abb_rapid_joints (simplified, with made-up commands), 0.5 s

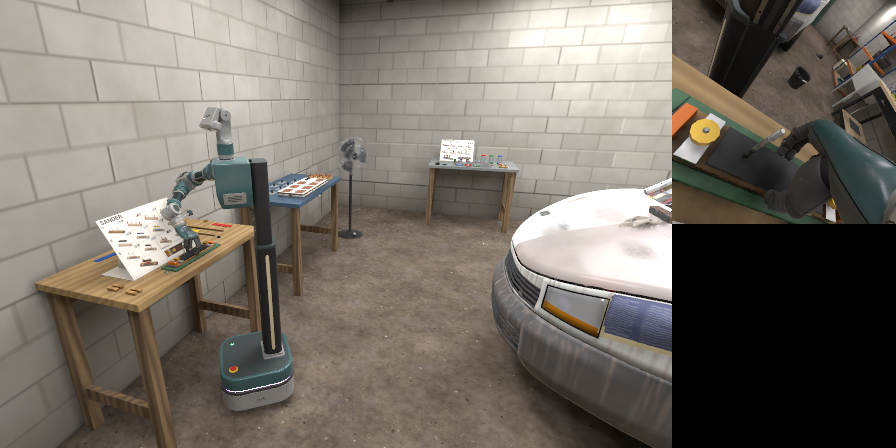R joints 64 48 -100 124 93 -58 -72, 261 -42 33, 3 3 -100, -74 67 0, 46, tips 15 13 124, 23 73 125, 7 75 125, -10 43 56, -22 42 51. Torso joints 783. Base. Camera 64 1782 768, -28 -90 -33, -96 30 0
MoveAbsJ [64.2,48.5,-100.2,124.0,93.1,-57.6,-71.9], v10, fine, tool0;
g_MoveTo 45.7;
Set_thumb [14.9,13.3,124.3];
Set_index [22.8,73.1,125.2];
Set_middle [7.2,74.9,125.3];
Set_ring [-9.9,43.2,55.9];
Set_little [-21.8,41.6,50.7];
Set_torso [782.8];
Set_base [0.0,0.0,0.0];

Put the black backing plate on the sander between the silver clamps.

MoveAbsJ [64.1,48.4,-100.3,123.9,93.0,-57.5,-72.0], v10, fine, tool0;
g_MoveTo 61.2;
Set_thumb [15.0,5.9,124.4];
Set_index [23.0,84.3,125.7];
Set_middle [7.4,85.1,125.7];
Set_ring [-9.9,41.2,58.9];
Set_little [-21.8,40.6,53.7];
Set_base [-0.1,0.0,0.0];
